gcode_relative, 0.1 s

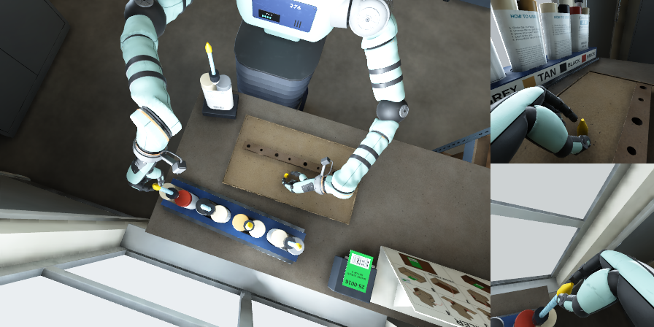R 702 -142 387, 16 24 -96, 70 -71 -7, 4, tips 14 28 104, 14 50 106, 5 38 53. L 513 183 32, -38 -55 -74, -82 57 0, 15, tips 13 -20 104, 13 -58 105, 6 -37 62. Base. Camera 721 90 1061, -20 -7 -98, -31 95 0

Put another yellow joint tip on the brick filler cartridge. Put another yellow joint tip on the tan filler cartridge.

T1 G91 G1 X0.0 Y0.0 Z0.0 A0.0 B0.0 C0.0 S0.0
T2 G91 G1 X-0.6 Y-0.8 Z-1.4
